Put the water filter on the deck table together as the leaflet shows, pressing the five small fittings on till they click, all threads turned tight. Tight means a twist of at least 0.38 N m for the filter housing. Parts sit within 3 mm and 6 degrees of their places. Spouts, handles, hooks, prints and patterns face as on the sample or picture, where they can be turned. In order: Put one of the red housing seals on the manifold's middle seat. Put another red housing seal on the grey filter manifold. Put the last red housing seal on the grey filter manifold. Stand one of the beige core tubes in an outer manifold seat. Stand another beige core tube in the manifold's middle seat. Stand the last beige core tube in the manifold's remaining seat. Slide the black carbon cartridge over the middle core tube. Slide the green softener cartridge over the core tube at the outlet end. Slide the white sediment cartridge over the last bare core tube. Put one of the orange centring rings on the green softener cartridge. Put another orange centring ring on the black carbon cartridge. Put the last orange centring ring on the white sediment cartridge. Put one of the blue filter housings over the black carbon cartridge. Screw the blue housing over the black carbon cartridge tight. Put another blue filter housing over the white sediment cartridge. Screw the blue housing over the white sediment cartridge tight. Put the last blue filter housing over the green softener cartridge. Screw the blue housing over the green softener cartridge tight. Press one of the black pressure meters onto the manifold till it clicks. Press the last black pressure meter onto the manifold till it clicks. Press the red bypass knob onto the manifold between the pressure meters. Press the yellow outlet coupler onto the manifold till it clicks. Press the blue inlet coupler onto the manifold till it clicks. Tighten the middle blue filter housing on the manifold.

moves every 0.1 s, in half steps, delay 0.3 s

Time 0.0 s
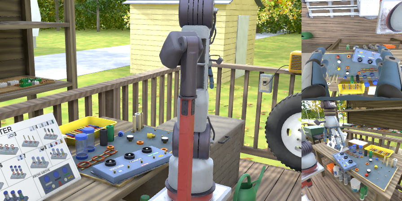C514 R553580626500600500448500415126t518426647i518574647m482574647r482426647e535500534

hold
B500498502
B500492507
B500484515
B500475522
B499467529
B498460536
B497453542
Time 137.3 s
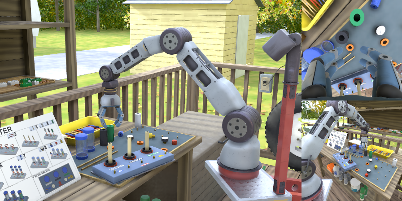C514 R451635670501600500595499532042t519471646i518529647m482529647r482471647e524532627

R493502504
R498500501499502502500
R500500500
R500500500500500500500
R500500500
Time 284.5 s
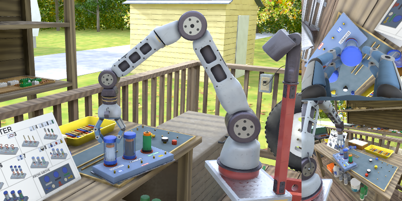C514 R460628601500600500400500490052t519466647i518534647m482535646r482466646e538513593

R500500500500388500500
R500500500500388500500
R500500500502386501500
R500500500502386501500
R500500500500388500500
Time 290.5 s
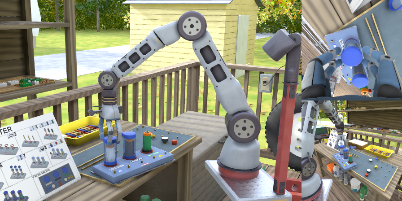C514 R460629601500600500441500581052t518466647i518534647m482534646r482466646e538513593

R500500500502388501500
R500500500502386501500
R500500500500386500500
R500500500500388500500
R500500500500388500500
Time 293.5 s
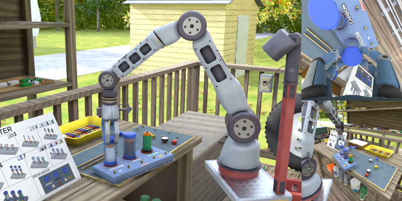C514 R460629601500600500519500402038t519473646i518528646m482528646r482473646e538513593

R498500499498614499500
R498500499500614500500
R498500499500612500500
R498500499500612500500
R499500502500614500500
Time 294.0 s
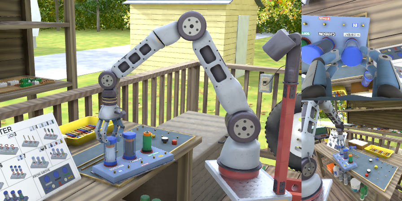C514 R460629601500600500425500433038t518474646i518527646m482528646r482473646e538513593

R499500502499614502500
R498500499499612502500
R498500499498612499500
R499500502498612499500
R499500502500614500500
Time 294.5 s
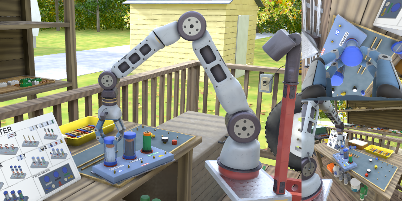C514 R460630601500600500405500530038t518474646i518527646m482528646r482473646e538513593

R499500502500614500500
R500500500500612500500
R500500500500612500500
R500500500500614500500
R499500502500614500500
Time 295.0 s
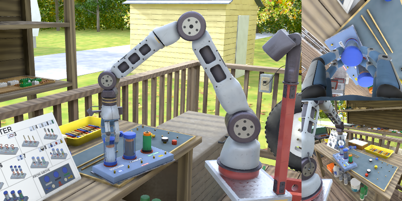C514 R460630601500600500476501597038t518473646i518527646m482527646r482473646e537513593

R499500502500612500500t500511497i500484496m500484496r500515496
R500500500500612500500t500504499i500494499m500494499r500506499
R500500500500612500500t500499500i500501500m500501500r500499500
R500500500500596500500
R500500500500574500500t500499500i500501500
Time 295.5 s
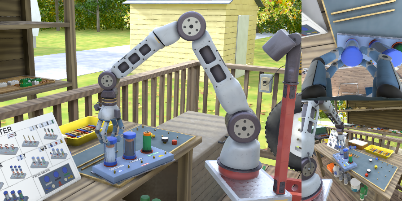C514 R460630601500600500571500570038t519473646i518527646m482528646r482473646e537514593

R500500500500522500500m500501500r500499500
R500500500500466500500t500498500i500502500m500502500r500498500
R500500500500424500500t500494500i500505500m500505500r500494500
R500500500500402500500t500493500i500506500m500506500r500494500
R500500500502392501500t500496500i500503500m500503500r500496500
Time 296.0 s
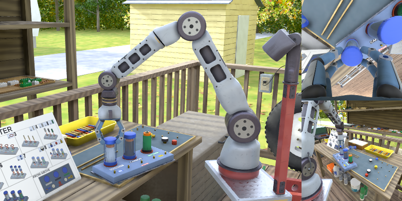C514 R460630601500600500597500522043t519471647i518530647m482530646r482471646e538513593

R500500500502390501500t500499500r500499500
R500500500500390500500t500501500
R500500500500390500500
R500500500500392500500
R500500500500392500500
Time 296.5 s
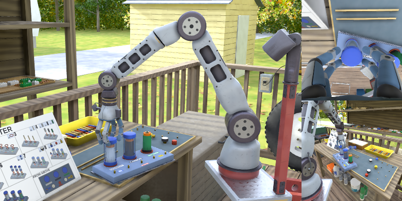C514 R460630601500600500542500591053t519465647i518534647m482535646r482466646e538513593

R500500500500390500500
R500500500500390500500
R500500500500390500500
R500500500500390500500
R500500500500392500500
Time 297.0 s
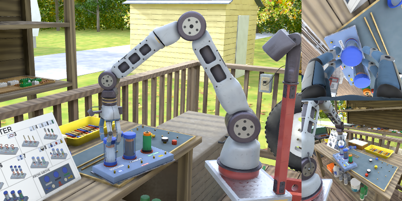C514 R460630601500600500446500584053t519466647i518534647m482535646r482466646e538513593

R500500500500392500500
R500500500500390500500
R500500500502390501500
R500500500502390501500
R500500500500390500500
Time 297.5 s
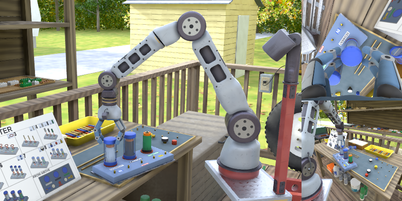C514 R460630601500600500400500500053t519466647i518534647m482535646r482466646e538513593

R500500500500392500500
R500500500500392500500
R500500500500390500500
R500500500500392500500t500502500i500498500m500499500r500501500
R500500500502406501500t500505500i500495500m500495500r500504500
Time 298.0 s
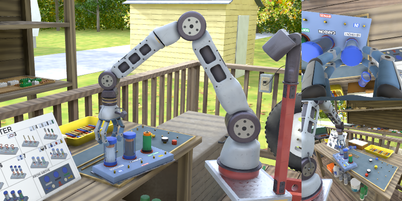C514 R460630601500600500446500416053t519466647i518534647m482535646r482466646e538513593

R500500500502426501500t500505500i500495500r500505500
R500500500500458500500t500505500i500495500m500495500
R500500500500484500500t500505500i500495500m500495500r500505500
Rt500501500i500495500m500495500r500504500
Ri500499500m500501500r500504500
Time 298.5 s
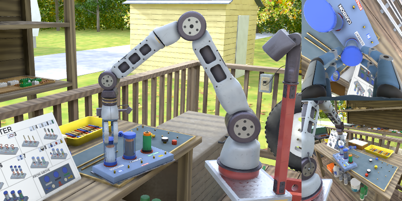C514 R460630601500600500521500402045t519470647i518531647m482531646r482468646e538513593

R500500500500504500500t500505499i500494498m500495499r500505499
R500500500500524500500t500514496i500482494m500483495r500516495
R500502500500550500500t500522493i500471489m500471490r500527490
R500500500498578499500t500524491i500466487m500467487r500532488
R500500500498598499500t499521492i500470489m500471489r500528490
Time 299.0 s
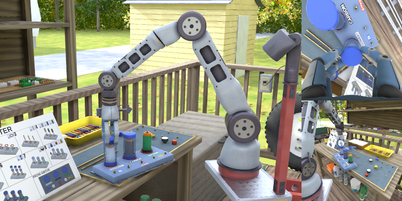C514 R460630601500600500525500403041t519472647i518529647m482529647r482472646e538513593

R500500500500608500500t499516495i500477493m500478493r500521493
R500500500500610500500t499518494i500474491m500475492r500524492
R500500500500610500500t499521493i500470489m500472490r500528490
R500500500498610499500t499523491i500467487m500469487r500531488
R500500500498610499500
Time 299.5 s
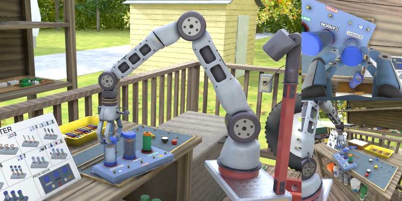C514 R460630601500600500457500410037t519474646i518527646m482527646r482474646e538513593

R498500499500610500500
R498500499500610500500
R500500500499610502500t499521493i500471489m500472490r500527490
R500500500499610502500t499523491i500468487m500469488r500531488
R498500499500610500500t500521493i500471489m500472490r500528490
